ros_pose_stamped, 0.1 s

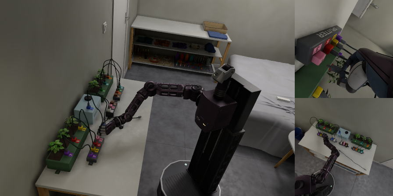R 730 -224 106, 88 -43 -20, 44 90 0, 0, tips 15 29 90, 16 43 91, 5 37 53, -9 36 47, -18 35 43. Base. Camera 989 759 1075, -42 -71 -57, -89 43 12
pose: {position: {x: 0.7298, y: -0.2241, z: 0.1061}, orientation: {x: 0.177, y: 0.756, z: -0.144, w: 0.614}}
gripper: {position: 0.0000}
thumb: {thumb_x: 0.0146, thumb_y: 0.0286, thumb_z: 0.0901}
index: {index_x: 0.0161, index_y: 0.0427, index_z: 0.0915}
middle: {middle_x: 0.0050, middle_y: 0.0375, middle_z: 0.0532}
ring: {ring_x: -0.0089, ring_y: 0.0360, ring_z: 0.0469}
little: {little_x: -0.0183, little_y: 0.0349, little_z: 0.0425}
base: {forward: 0.0000, left: 0.0000, turn_left: 0.000}

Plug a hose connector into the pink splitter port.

pose: {position: {x: 0.7307, y: -0.2246, z: 0.1052}, orientation: {x: 0.183, y: 0.764, z: -0.136, w: 0.604}}
gripper: {position: 0.0001}
thumb: {thumb_x: 0.0164, thumb_y: 0.0448, thumb_z: 0.0811}
index: {index_x: 0.0195, index_y: 0.0275, index_z: 0.0802}
ring: {ring_x: -0.0087, ring_y: 0.0357, ring_z: 0.0471}
little: {little_x: -0.0177, little_y: 0.0342, little_z: 0.0431}
